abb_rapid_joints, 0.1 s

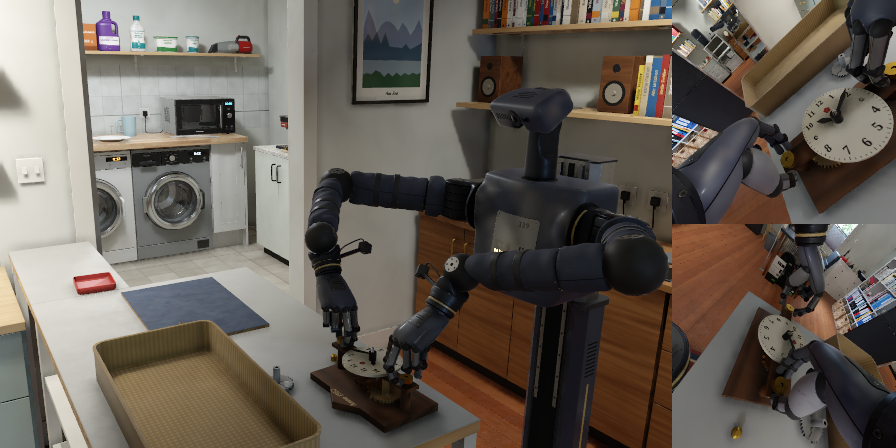R joints 97 45 -105 100 112 -46 -34, 518 -108 92, 0 -1 -100, 20 98 -1, 31, tips 15 24 125, 24 69 126, 7 70 126, -10 40 65, -21 39 60. L joints 102 38 -111 120 52 -68 88, 509 99 92, 0 0 -100, -100 9 0, 31, tips 14 -24 124, 24 -70 125, 7 -70 125, -10 -40 66, -22 -40 59. Torso joints 640. Base. Camera 1220 914 666, -54 -81 -25, -83 55 1
T_ROB_R: MoveAbsJ [96.6,45.2,-105.4,100.0,112.4,-46.3,-34.1], vmax, fine, tool0;
T_ROB_R: g_MoveTo 30.8;
T_ROB_R: Set_thumb [15.1,23.8,124.9];
T_ROB_R: Set_index [24.1,69.4,125.6];
T_ROB_R: Set_middle [6.6,69.7,125.9];
T_ROB_R: Set_ring [-10.3,40.1,65.5];
T_ROB_R: Set_little [-21.2,38.7,59.6];
T_ROB_L: MoveAbsJ [101.7,38.1,-110.7,120.4,52.5,-68.2,88.4], vmax, fine, tool0;
T_ROB_L: g_MoveTo 31.3;
T_ROB_L: Set_thumb [14.4,-23.6,124.2];
T_ROB_L: Set_index [24.2,-69.6,125.3];
T_ROB_L: Set_middle [6.5,-70.2,125.1];
T_ROB_L: Set_ring [-9.8,-40.0,66.1];
T_ROB_L: Set_little [-21.8,-39.5,59.3];
Set_torso [640.2];
Set_base [0.0,0.0,0.0];

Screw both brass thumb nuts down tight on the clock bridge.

T_ROB_R: MoveAbsJ [88.5,40.4,-94.6,89.0,120.8,-64.0,-62.2], vmax, fine, tool0;
T_ROB_R: g_MoveTo 31.3;
T_ROB_R: Set_thumb [15.0,24.3,124.9];
T_ROB_R: Set_index [24.1,68.9,125.5];
T_ROB_R: Set_middle [6.6,69.7,126.0];
T_ROB_R: Set_ring [-10.4,40.1,65.2];
T_ROB_R: Set_little [-20.9,38.8,59.7];
T_ROB_L: MoveAbsJ [99.5,30.7,-108.2,117.3,55.2,-85.3,109.7], vmax, fine, tool0;
T_ROB_L: Set_thumb [14.6,-24.3,124.2];
T_ROB_L: Set_index [24.2,-69.7,125.3];
T_ROB_L: Set_middle [6.5,-70.5,125.0];
T_ROB_L: Set_ring [-9.8,-40.2,65.8];
T_ROB_L: Set_little [-21.5,-39.5,59.0];
Set_torso [641.9];
